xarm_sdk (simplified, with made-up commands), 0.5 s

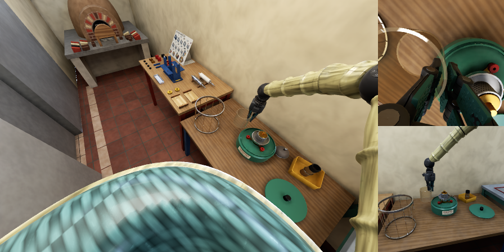R 845 112 938, 0 0 -100, 16 -99 0, 9. Base. Camera 106 49 1620, 46 40 -80, 66 -75 0
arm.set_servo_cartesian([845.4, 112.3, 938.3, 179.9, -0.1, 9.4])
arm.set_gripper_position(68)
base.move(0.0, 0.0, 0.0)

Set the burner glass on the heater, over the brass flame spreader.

arm.set_servo_cartesian([832.1, 16.3, 1012.4, 179.9, 0.0, 8.9])
arm.set_gripper_position(0)
